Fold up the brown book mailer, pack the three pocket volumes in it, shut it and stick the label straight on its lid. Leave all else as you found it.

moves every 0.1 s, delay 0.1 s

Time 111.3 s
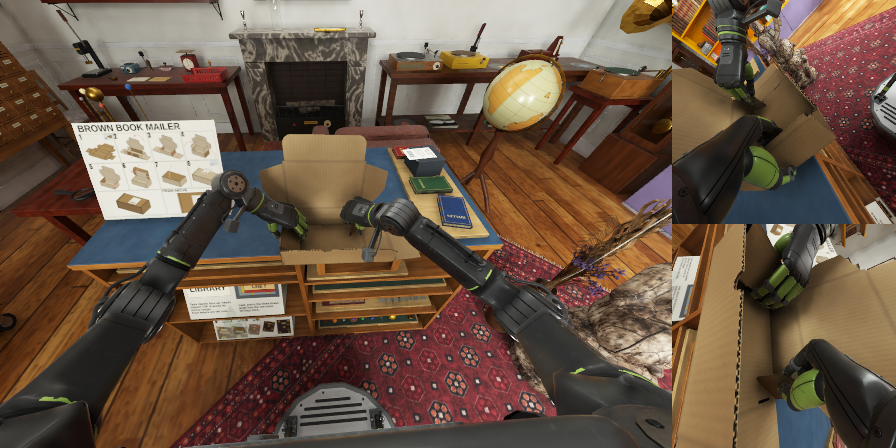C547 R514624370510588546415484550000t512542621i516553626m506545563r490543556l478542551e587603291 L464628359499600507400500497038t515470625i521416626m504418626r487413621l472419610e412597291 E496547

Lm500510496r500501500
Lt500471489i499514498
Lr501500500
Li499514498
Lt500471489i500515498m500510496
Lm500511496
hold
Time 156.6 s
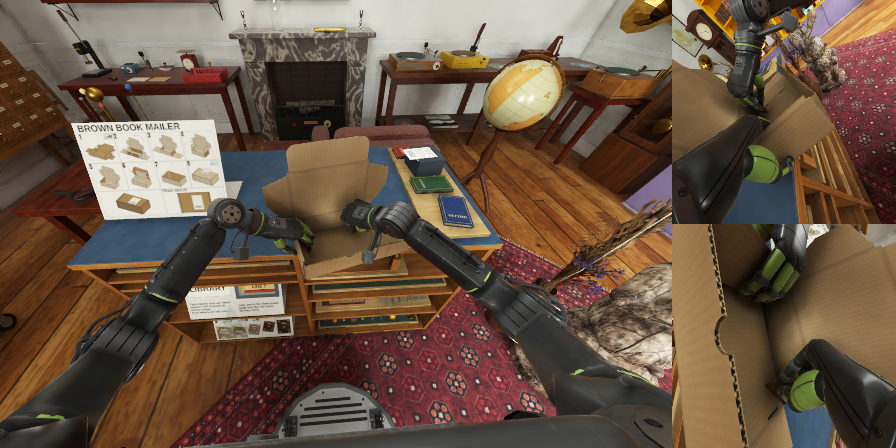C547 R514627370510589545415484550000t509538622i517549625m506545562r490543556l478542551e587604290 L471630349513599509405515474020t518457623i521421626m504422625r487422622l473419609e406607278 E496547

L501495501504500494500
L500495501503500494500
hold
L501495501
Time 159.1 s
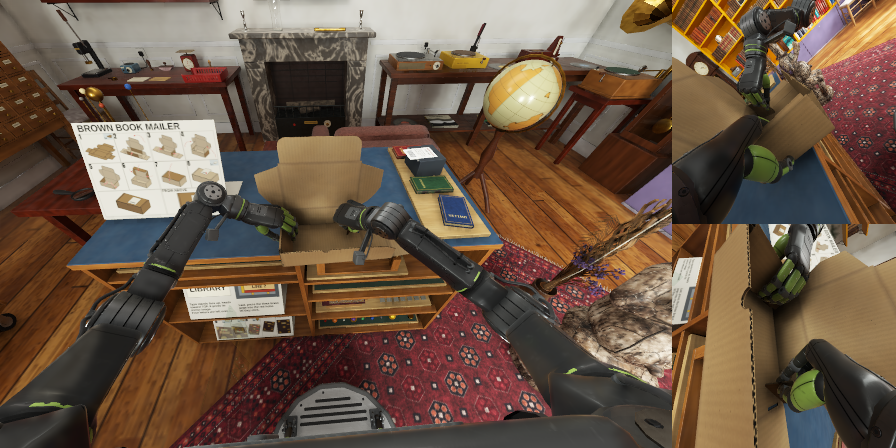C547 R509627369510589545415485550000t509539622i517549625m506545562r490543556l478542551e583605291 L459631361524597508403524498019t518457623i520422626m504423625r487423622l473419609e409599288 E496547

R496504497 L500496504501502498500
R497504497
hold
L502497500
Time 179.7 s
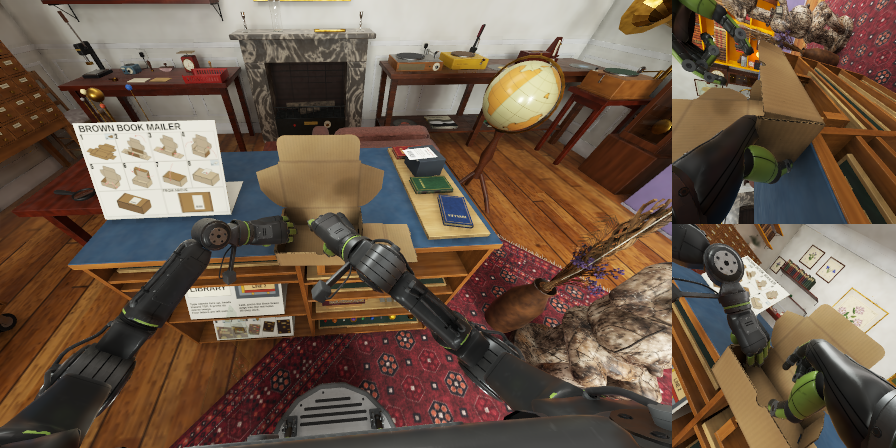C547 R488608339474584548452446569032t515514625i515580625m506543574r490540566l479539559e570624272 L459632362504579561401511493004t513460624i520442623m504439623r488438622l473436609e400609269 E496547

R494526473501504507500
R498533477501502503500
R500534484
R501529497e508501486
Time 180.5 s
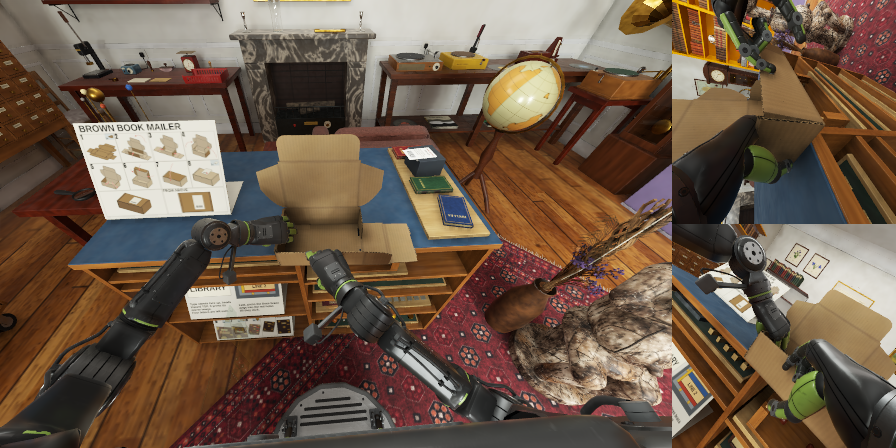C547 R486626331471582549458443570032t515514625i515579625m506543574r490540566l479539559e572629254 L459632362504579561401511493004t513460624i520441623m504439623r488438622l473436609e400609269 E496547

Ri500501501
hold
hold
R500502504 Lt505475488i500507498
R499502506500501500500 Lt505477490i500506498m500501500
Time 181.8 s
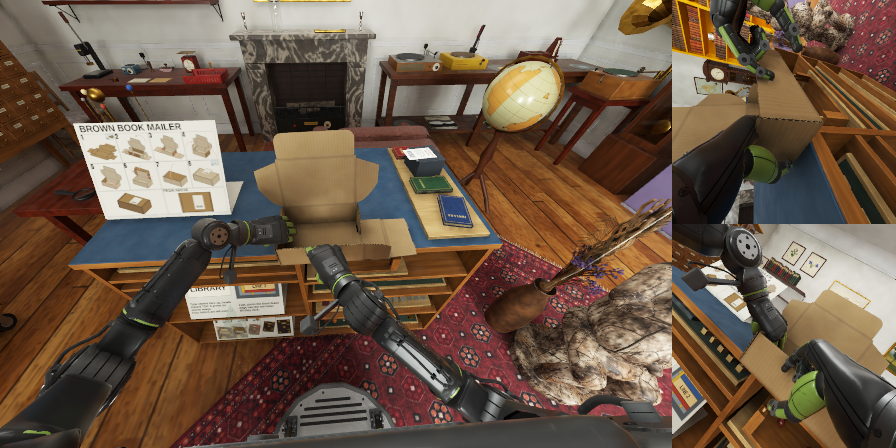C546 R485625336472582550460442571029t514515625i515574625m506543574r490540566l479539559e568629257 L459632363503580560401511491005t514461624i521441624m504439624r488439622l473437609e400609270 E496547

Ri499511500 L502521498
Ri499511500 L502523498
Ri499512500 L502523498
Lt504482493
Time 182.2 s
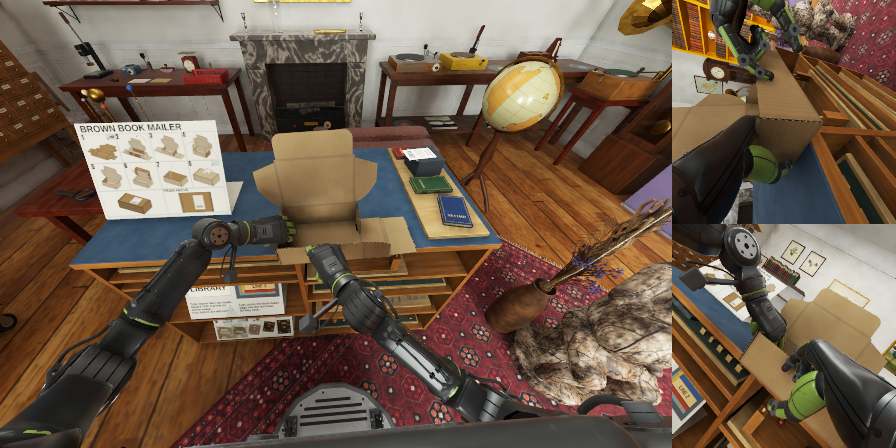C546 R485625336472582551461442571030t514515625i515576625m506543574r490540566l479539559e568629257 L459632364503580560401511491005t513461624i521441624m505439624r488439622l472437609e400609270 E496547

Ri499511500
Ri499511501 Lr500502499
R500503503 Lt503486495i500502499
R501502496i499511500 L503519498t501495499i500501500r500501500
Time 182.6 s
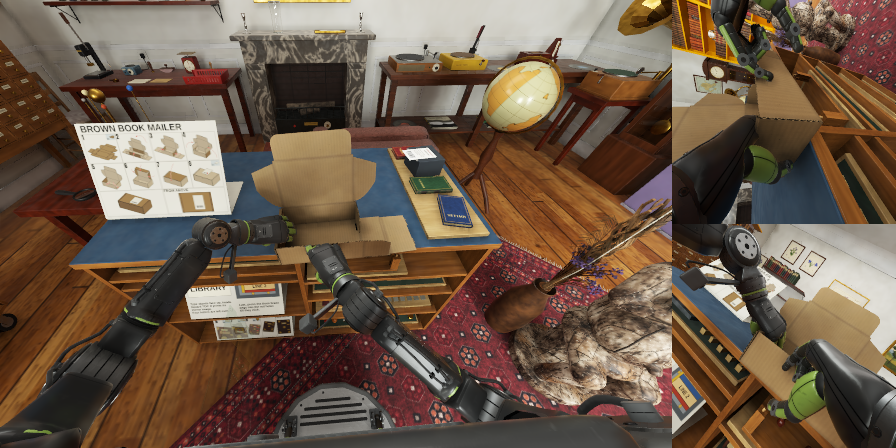C546 R485625336472582551461442571031t515515625i515578625m506543574r490540566l479539559e568629257 L458632364503580559401511491006t513461624i521442624m505439624r488439621l473438609e400609270 E496547

R503499489i499511500 L502515498503502500500t500501500i500499500m500499500r500498500l500499500
R510492486 L502511499503501500500t500503500i500497500m500496500r500496500l500496500
R518484488500500500500i500503500 L500507499t501504499i500494500m500494500r500494500
R527477495i501494500 L499504500502500500500t502521499i500482501m500483501r500489500l499485500
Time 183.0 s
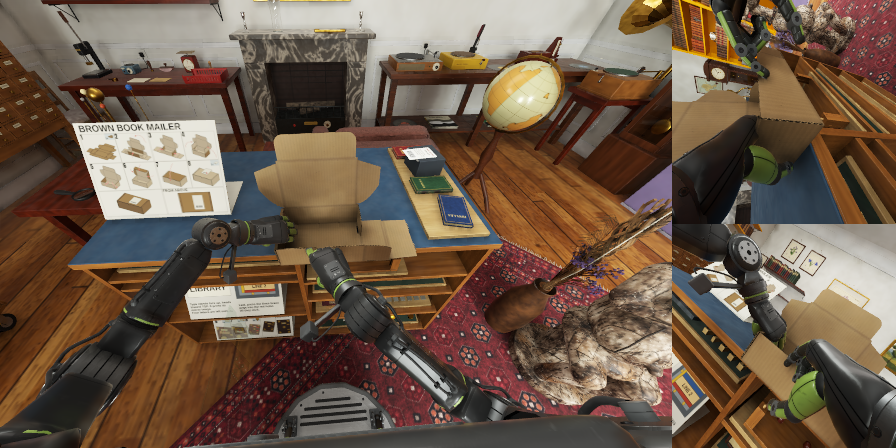C547 R488623330472582550461443572036t514515625i514589626m506543574r490540566l479539559e572629253 L459632362504580559401512491011t513464625i521439624m505436624r488437621l473435609e400609269 E496547

R533471501i501491500e528489517 L498500500t502535499i500471502m500475502r500477500l498476500
R536471507498501499500e528486524 L498497500t501538500i500464501m500468502r500467500l498474497
R536475511495503498500i500496500e522484527 L499495500501499499500t501530498i500473499m499474500r500473501l500479494
R533483517490506497500t501500500 Lm499484499r500481499l502488495
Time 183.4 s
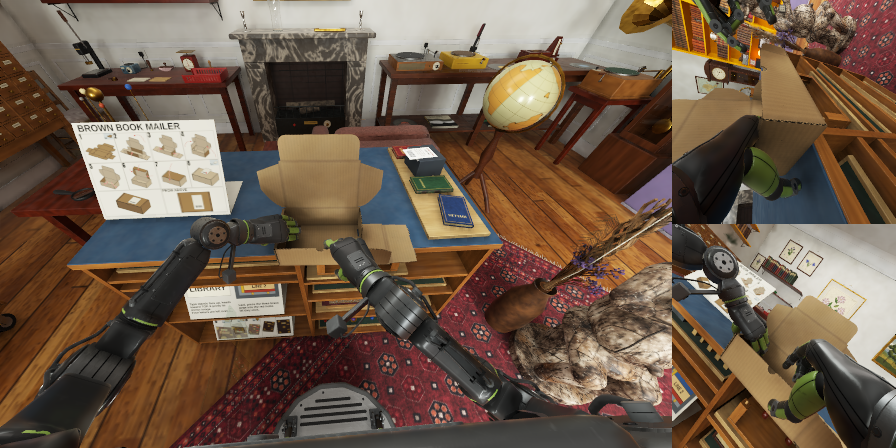C547 R502610331474583549461444573032t514515625i515580626m506543574r490540566l479539559e583623260 L459631362505580560401512491083t515502625i521402626m505404626r487406622l471408608e399608268 E496547

R529491523487508496500 Li500496499r500491499
R525498526486509495500 L500501499t500502500l500494496
R521501526485509495500 L500500499499500501500l500496498
R520503526485510495500 L501500499494500502500
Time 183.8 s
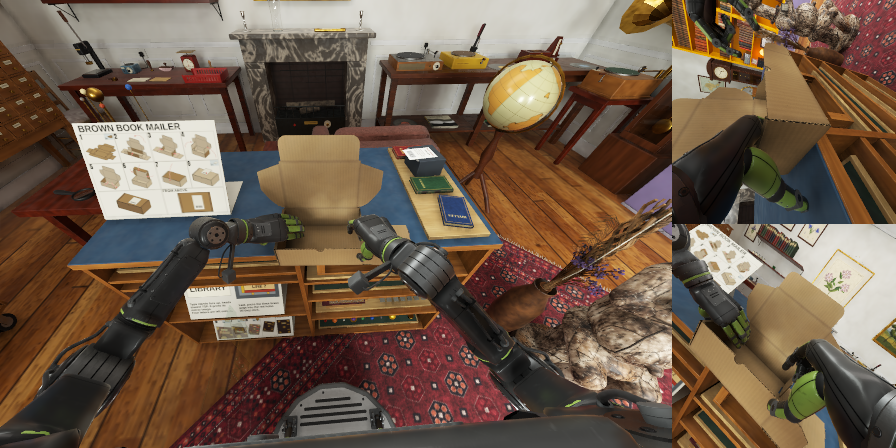C547 R514607341484592535468462587032t515515625i515579626m506543574r490540566l479539559e582619274 L459630362505580560401513490096t515513623i521395624m504394625r487393622l472398603e399609268 E496547

R520503525486510495500 L503499500488500503500
R520503525486509495500 L504499500485500504500
R520503526485509495500 L504499500484500504500
R520503527485510495500 L504499500484501504500
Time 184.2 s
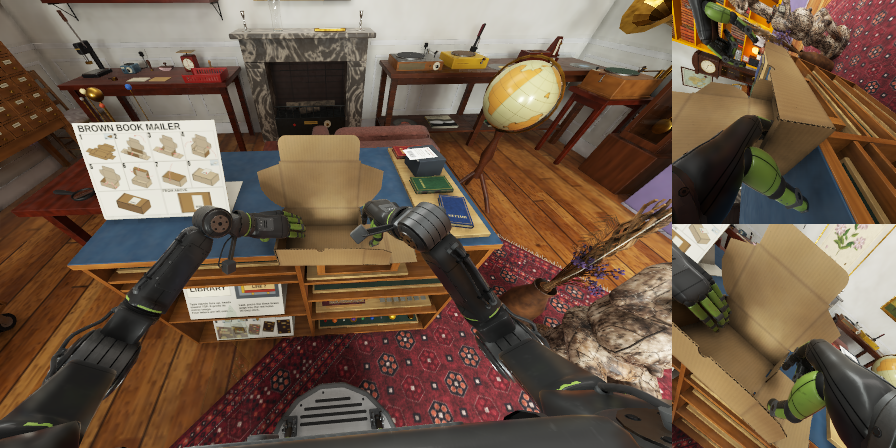C547 R523609351494599515479484597032t515515625i515579626m506543574r490540566l479539559e578613286 L460630362501589545401506489096t515512623i521394624m504394625r487393621l472396602e402604277 E496547

R518503524487509495500 L503498500485501504500
R511502514492506497500 L503499500485500504500
R504501504 L503499500485500504500
R501500499 L504499500484500505500
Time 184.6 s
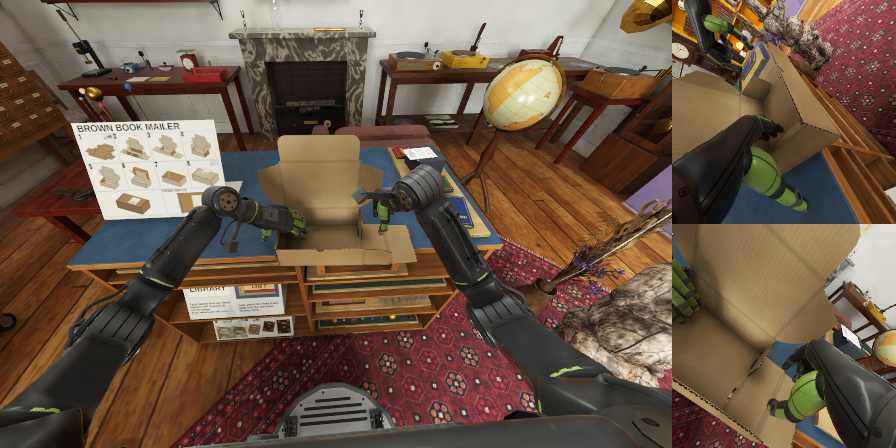C547 R530610358500600499490501599032t515515625i515579626m506543574r490540566l479539559e576608292 L461630361495597523401498489096t515512623i521394624m504394625r487393621l472396602e407599286 E496547

L504499500485500504500
L502500500491500502500
hold
L500500499
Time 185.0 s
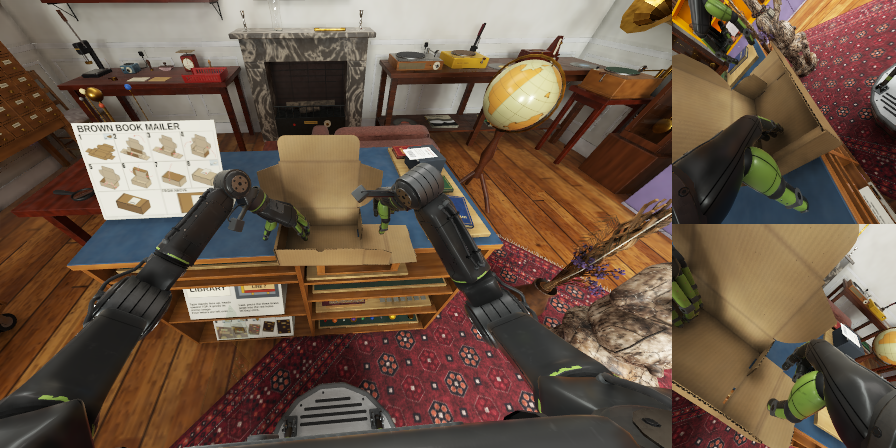C547 R530609359500600500490500600032t515515625i515579626m506543574r490540566l479539559e576608292 L461629361491599506401491490096t515512623i521394624m504394625r487393621l472396602e411595292 E496547

hold
hold
hold
L501500499
L501500498
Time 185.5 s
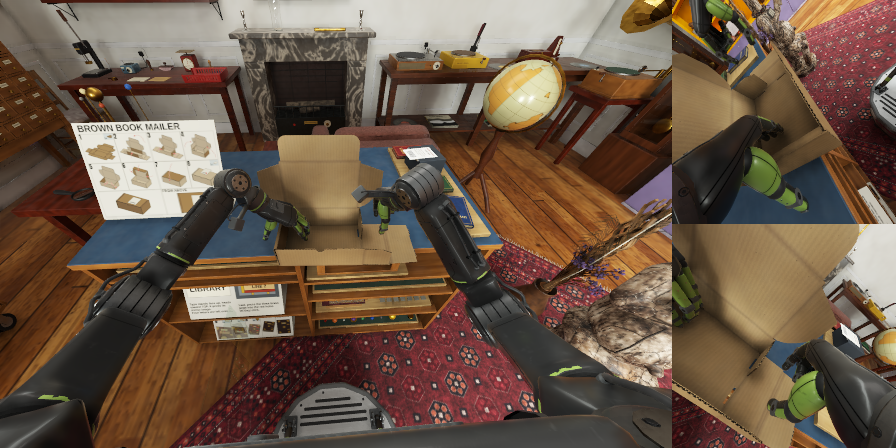C547 R530609359500600500490500599032t515515625i515579626m506543574r490540566l479539559e576608292 L462629361491599507401491490096t515512623i521394624m504394625r487393621l472396602e411595292 E496547

L501500497
hold
hold
hold
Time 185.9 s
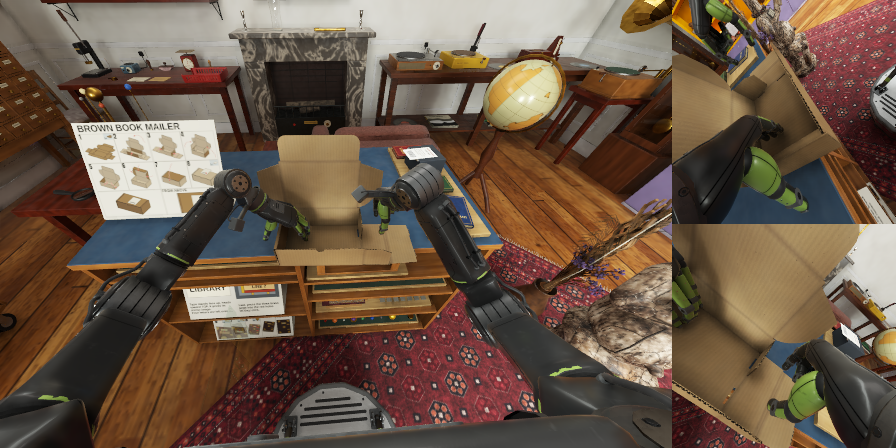C547 R530609359500600500490500599032t515515625i515579626m506543574r490540566l479539559e576608292 L462629360491599507401491490096t515512623i521394624m504394625r487393621l472396602e411595292 E496547

hold
Rt500499500i500501500
Rt500494501i501507501m500501509r500500503l500500501
Rt499485501i503516501m499511532r500499521l501497511
Rt500478499i505519500m498540547r498522548l500508536
Rt500480497i505515498m498553538r497553551l495539546
Ri503510497m499547517r498564530l492561530
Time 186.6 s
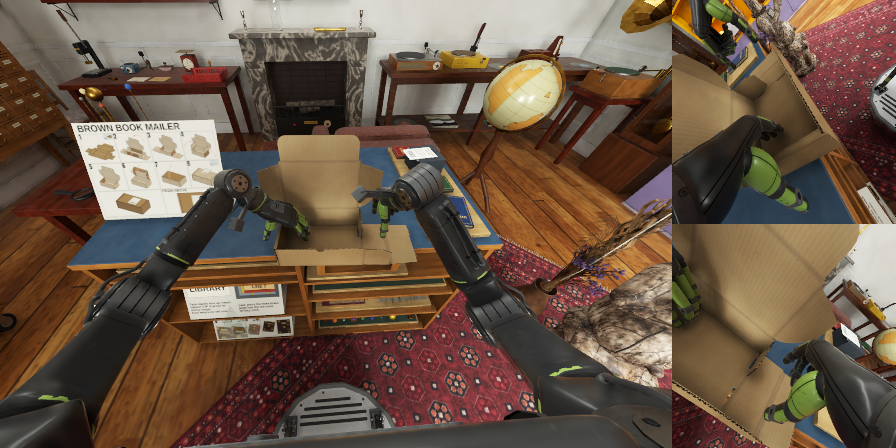C547 R530609359500600500490500599072t515496625i519598626m505567618r489549605l479539587e576608292 L462629360491599507401491490096t515512623i521394624m504394625r487393621l472396602e411595292 E496547

Rm500527502r500539507l494552507
Rm500512499r500518498l499525496
Rr500508498l500509496
Rl500506497
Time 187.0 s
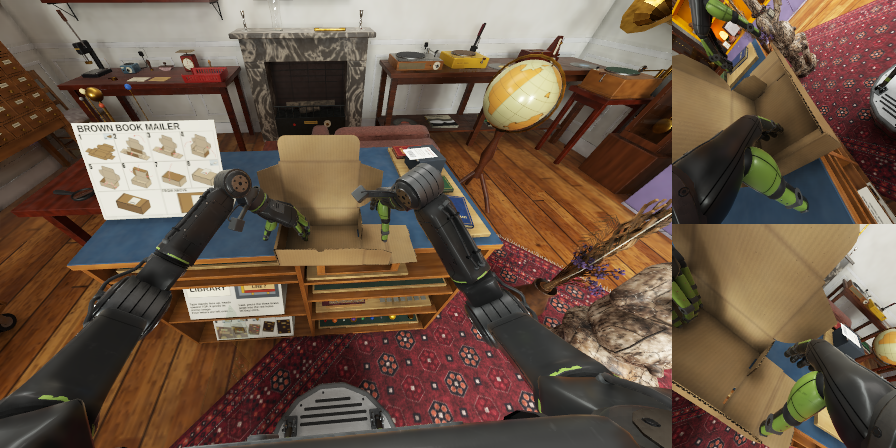C547 R530609359500600500490500599096t515488623i521605624m504605625r487603622l473599605e576608292 L462629360491599507401491490096t515512623i521394624m504394625r487393621l472396602e411595292 E496547

hold
hold
hold
hold
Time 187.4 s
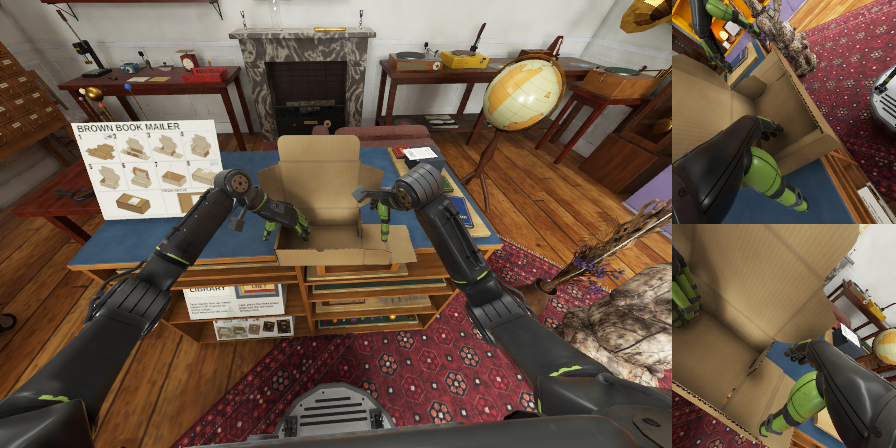C547 R530609359500600500490500599096t515488623i521605624m504606625r487607621l472604602e576608292 L462629360491599507401491490096t515512623i521394624m504394625r487393621l472396602e411595292 E496547

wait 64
R503506485500504500500 L503505500500505501500
R505513473500508500500 L505509500499509502500
R505524478500507500500 L505510499499508502500
R502532492500504500500 L503511498500504501500
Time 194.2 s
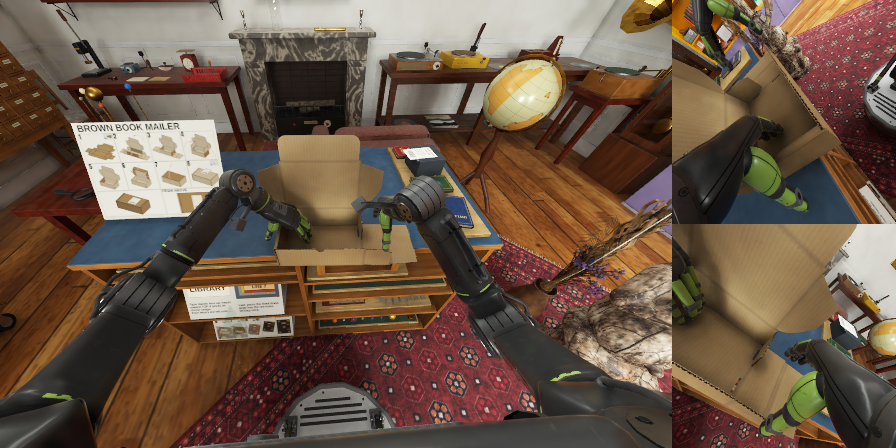C547 R531614351500600500498500600096t515488623i521605624m504606625r487607621l472604602e578613286 L463632361489599507401489499096t515512623i521394624m504394625r487393621l472396602e414595294 E496547

R498531502 L501511499
R495524508 L499514499
R493514512 L499514499m501497501
R490507515 Lm500496501
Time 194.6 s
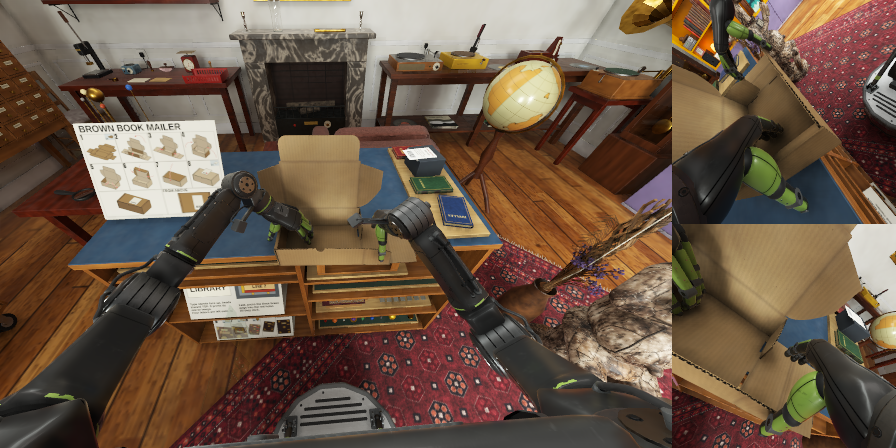C547 R530624355500600500499500600096t515487622i521605624m504606625r487607621l472604602e577615284 L464633362492599509400492500096t515512623i521394624m504396624r487393621l472396602e414595294 E496547

R488502516 L499513498
R487501515 Lm500495502
R485501511t502502501 Lm500494502
R483501507t503502501 Lm500493502
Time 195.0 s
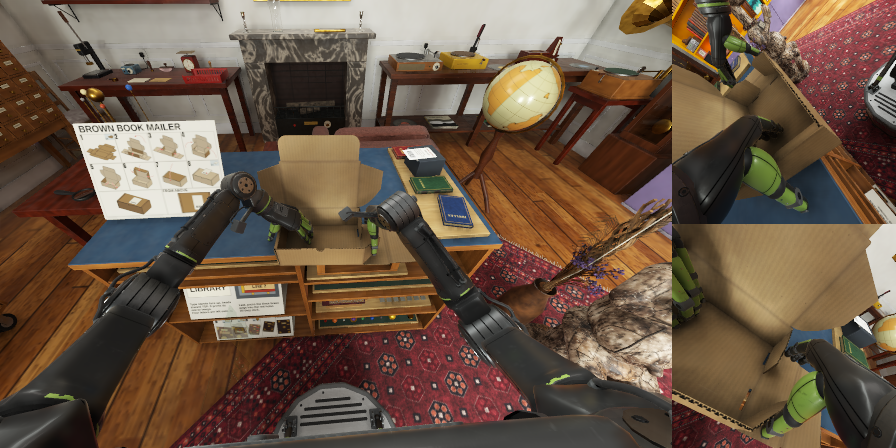C547 R524625361500600500499500600096t513487622i521605624m504606625r487607621l472604602e571614288 L464633362493599509400493500096t515512623i521394624m505397625r487393621l472396602e414596294 E496547

R480500503
R479501501t504501500 Lm499492501
R477501500 Lm499491501
R477501499t505501500i502501500e486496509 Lm499491500
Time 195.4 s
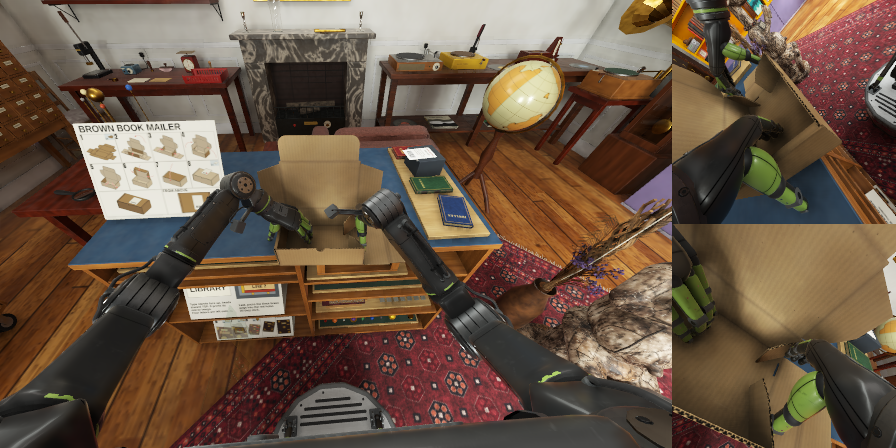C547 R516625362500600500499500600096t513490623i520604624m504606625r487607621l472604602e565613291 L464632362494599509400493500096t515512623i521394624m505397626r487393621l472396602e414595294 E496547

R477500499e490493511 Lm499490500
R482500499t504499500e496491511
R503499500t503499500m501502500e508493506 Lm498490499
R526499500t502500500e522497498 L501514498
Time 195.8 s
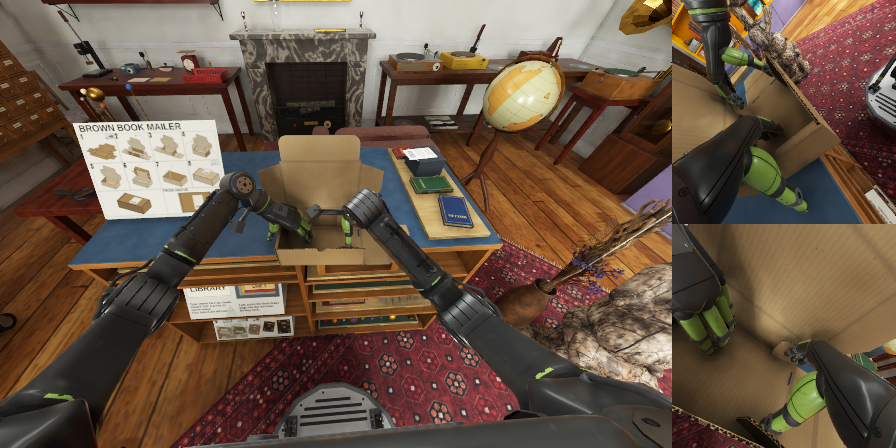C547 R511624362500600500499500600096t518491623i522606624m504605625r487607621l472604602e565611294 L464632362494599509400494500096t515512623i521394624m505394626r487393621l472396602e414596294 E496547

R539498499t500501500i499500500m501502500
R540498498501500500500m500501500
R536502492505500500500t498499500
R531507484511500501500t497497500 Lm498490500
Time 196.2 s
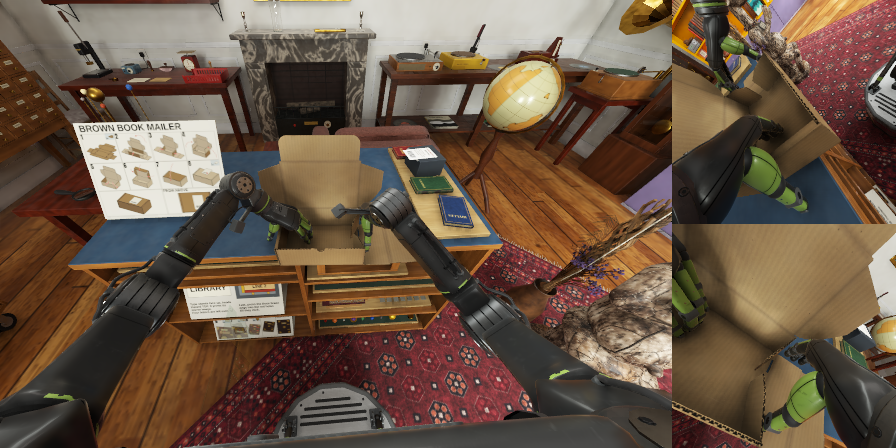C547 R526623360500600504499496600096t518491623i521606624m504607625r487607621l472604602e577612289 L464632362494599509400494500096t515512623i521394624m505395625r487393621l472396602e414595294 E496547

R526511478515499501500t497497500
R522513475517499501500t498498500
R519514474517500501500 Lm498490499
R518514474518500501500
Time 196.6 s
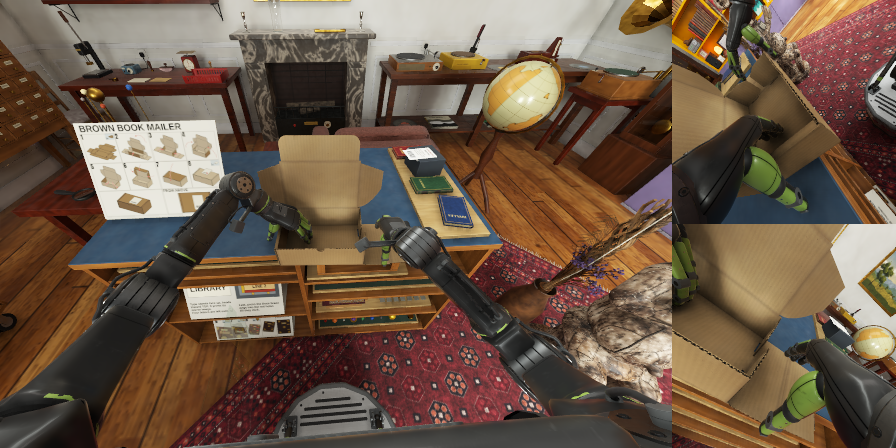C547 R535628351499596527498473596096t515488623i521606624m504607625r487607621l472604602e592617268 L464632362494599509400494500096t515512623i521394624m504395626r487393621l472396602e414595294 E496547

R518514475518500501500 Lm498489499
R519515475518500501500e525495446
R519515475518500501500e520492445 Lm498489499
R519515475518500500500e511493442
